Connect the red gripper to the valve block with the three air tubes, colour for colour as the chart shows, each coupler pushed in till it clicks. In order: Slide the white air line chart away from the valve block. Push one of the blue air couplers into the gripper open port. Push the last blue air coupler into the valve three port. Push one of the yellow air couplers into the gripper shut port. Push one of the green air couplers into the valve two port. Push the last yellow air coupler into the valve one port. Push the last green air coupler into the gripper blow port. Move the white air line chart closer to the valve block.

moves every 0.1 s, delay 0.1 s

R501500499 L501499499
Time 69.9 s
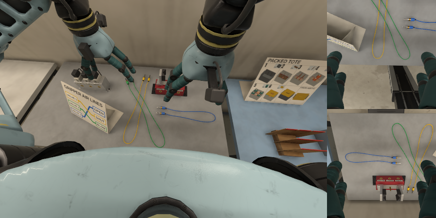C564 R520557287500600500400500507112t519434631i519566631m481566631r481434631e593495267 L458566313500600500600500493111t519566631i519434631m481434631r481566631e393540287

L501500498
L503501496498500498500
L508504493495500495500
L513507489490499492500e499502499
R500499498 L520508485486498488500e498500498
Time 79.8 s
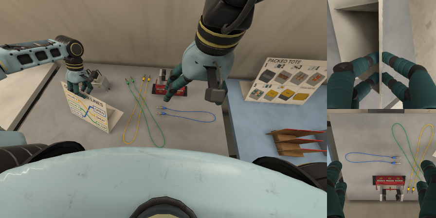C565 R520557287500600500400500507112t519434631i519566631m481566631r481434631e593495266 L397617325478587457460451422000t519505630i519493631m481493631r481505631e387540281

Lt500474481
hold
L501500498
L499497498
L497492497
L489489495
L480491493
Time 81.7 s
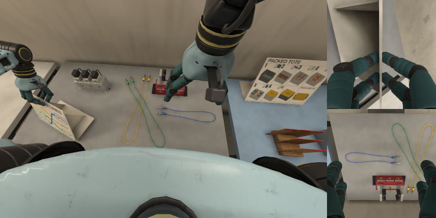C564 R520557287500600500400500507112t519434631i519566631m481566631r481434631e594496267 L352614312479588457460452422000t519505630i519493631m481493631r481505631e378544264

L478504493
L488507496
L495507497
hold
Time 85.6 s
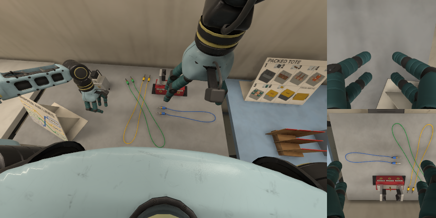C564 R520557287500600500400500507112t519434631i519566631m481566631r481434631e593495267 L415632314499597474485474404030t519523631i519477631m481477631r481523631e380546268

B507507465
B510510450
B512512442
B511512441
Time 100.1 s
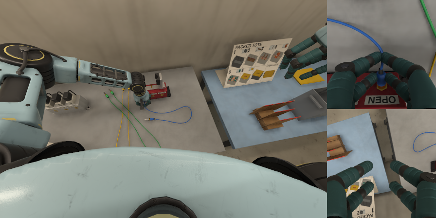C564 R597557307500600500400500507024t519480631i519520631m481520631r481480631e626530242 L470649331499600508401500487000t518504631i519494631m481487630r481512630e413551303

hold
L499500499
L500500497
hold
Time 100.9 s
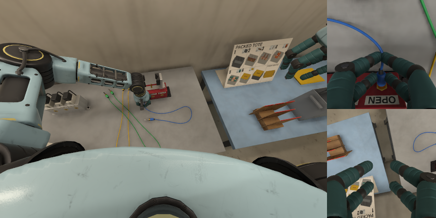C565 R597557307500600500400500507024t519480631i519520631m481520631r481480631e626530242 L471649330499600509401500487000t518504631i519494631m481487630r481512630e412551302

L500496497t500490492i500520486m500522488r500479488
L500492495t500509499i500495498m500501499r500500499
L501486493t500516501i500485501m500493501r500508501
L503477488t500516502i500483501m500491501r500509501
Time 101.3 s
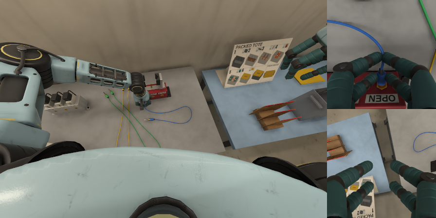C565 R597557307500600500400500507024t519480631i519520631m481520631r481480631e626530241 L471648330499600508401500487001t518510630i519492630m481487630r481513630e412550301

L505471484500498500500m500492501
L507475484499488499500t500503500i500495500m500497500r500503500
L508484484498476499500t500499500i500499500e501493501
L510491485498466498500i500501500
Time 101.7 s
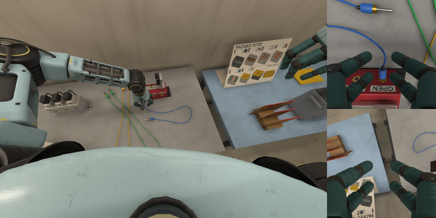C564 R597557307500600500400500507024t519480631i519520631m481520631r481480631e626530242 L472640326499600508402501480027t518522631i519478631m481479631r481521631e410547301

L512496483498461497500
L514498482498458497500i500501500
L514499481497457496500
L515499481497457496500e505508502
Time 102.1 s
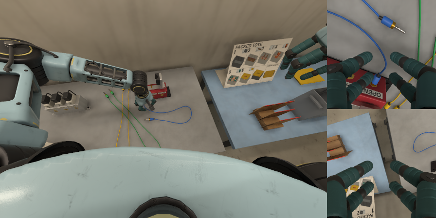C565 R597557307500600500400500507024t519480631i519520631m481520631r481480631e626530242 L477638320499600506421502439024t518520631i519479631m481480631r481520631e411547302

L514500481497457496500e505507502
L515500481497457496500e506508502
L515501481497457497500e505509502
L514502482498457497500e505512501
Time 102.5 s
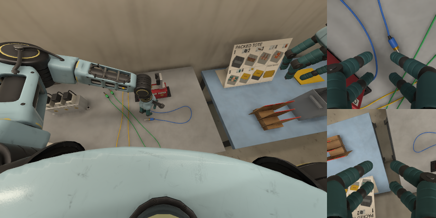C565 R597557307500600500400500507024t519480631i519520631m481520631r481480631e626530242 L482638314501600502460502409024t518520631i519479631m481480631r481520631e413550302

L512504483498458497500e503513500
L511510484498464497500e504514500
L510516486498471497500e505515500
L507521490499482498500e507516500
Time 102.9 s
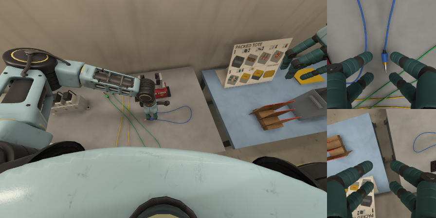C564 R597557307500600500400500507024t519480631i519520631m481520631r481480631e626530242 L487640309504600501504501400024t518520631i519479631m481480631r481520631e414554303

L503522494e507514500
L501516497
hold
hold
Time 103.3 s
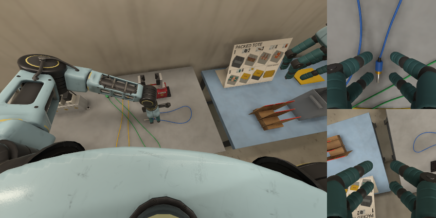C565 R597557307500600500400500507024t519480631i519520631m481520631r481480631e626530242 L488647307505600500516500401024t518520631i519479631m481480631r481520631e417559303

hold
hold
L499506500500502500500
L498512501500504499500
L498518501501506499500
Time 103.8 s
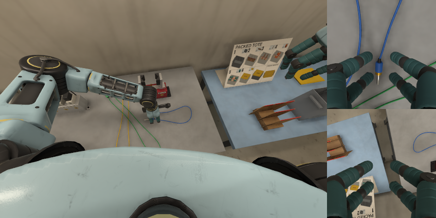C564 R597557307500600500400500507024t519480631i519520631m481520631r481480631e626530242 L488648307505600500515500401024t518520631i519479631m481480631r481520631e417559303

L498521501501506499500
L498520501
L499518500
L499514500500501500500
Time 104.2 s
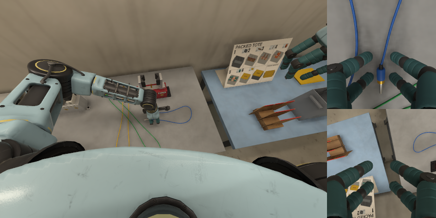C565 R597557307500600500400500507024t519480631i519520631m481520631r481480631e626530242 L488655308505600501509500400024t518520631i519479631m481480631r481520631e418563302

L499511499
hold
hold
hold
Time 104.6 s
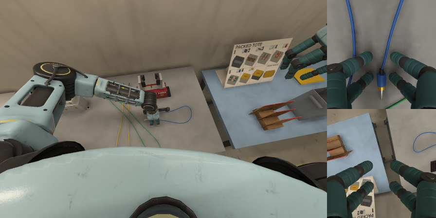C564 R597557307500600500400500507024t519480631i519520631m481520631r481480631e626530242 L488658308505600500508500400024t518520631i519479631m481480631r481520631e419565302

hold
Lt500494500i500505500m500504501r500496501
hold
Lt500494500m500504500r500496500
Lt500494500i500505500m500506500r500494500
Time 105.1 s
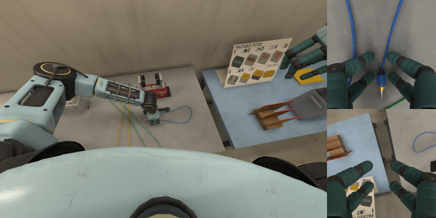C564 R597557307500600500400500507024t519480631i519520631m481520631r481480631e626530242 L488658308505600501508500400015t518515631i519483631m481481631r481518631e419565302

Lt500494500m500506500r500494500
Lt500494500i500504500
Lt500494500i500505500m500503500r500495500
Lt500494499m500501499r500499499
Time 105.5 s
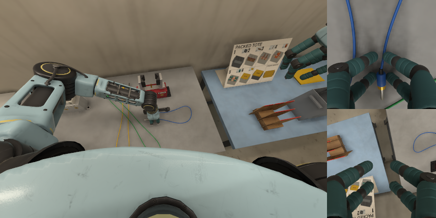C564 R597557307500600500400500507024t519480631i519520631m481520631r481480631e626530242 L488658308505600501508500400004t518508632i519488631m481485632r481515632e419565302

Lt500494499i500505500
Lt500494499i500505500
Lt500496500i500505500m500501500
Li500506499m500499500r500501500
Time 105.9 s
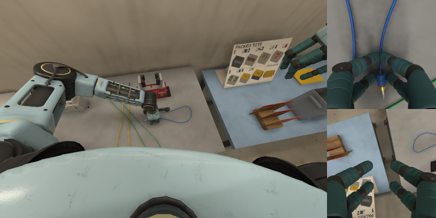C564 R597557307500600500400500507024t519480631i519520631m481520631r481480631e626530242 L488658308505600501508500400000t518504632i519491632m481485631r481515631e419565302

Li500508499
Li500508499
Li500509499
Lt500486492i500520489m500517493r500484493
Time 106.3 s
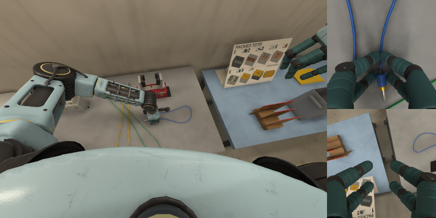C564 R597557307500600500400500507024t519480631i519520631m481520631r481480631e626530242 L488658308505600501508500400000t518504633i519492633m481484631r481515631e419565302

Lt500475484i500535475m500532482r500468482
Lt500468476i500544461m500541471r500459471
Li500543462r500461471
hold
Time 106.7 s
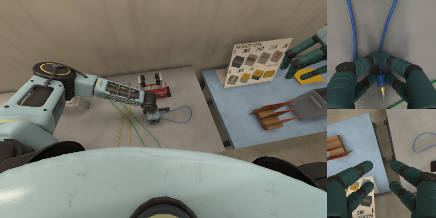C564 R597557307500600500400500507024t519480631i519520631m481520631r481480631e626530242 L488658308506600501508500400000t518502631i519493632m481487630r481512630e419565302

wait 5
L499496498
L499489498
L497476499e494485502
L492467498500501500500e488478501
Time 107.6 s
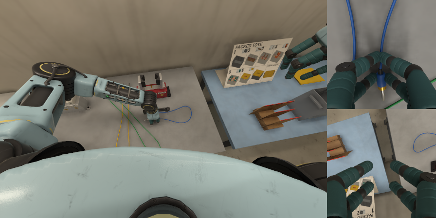C565 R597557307500600500400500507024t519480631i519520631m481520631r481480631e626530242 L488657308505600501508500400000t518502631i519493633m481487630r481512630e418564302

L474468496500509500500
L454475494500518500500
L437485492500525500500
L427492490499528500500t501470478
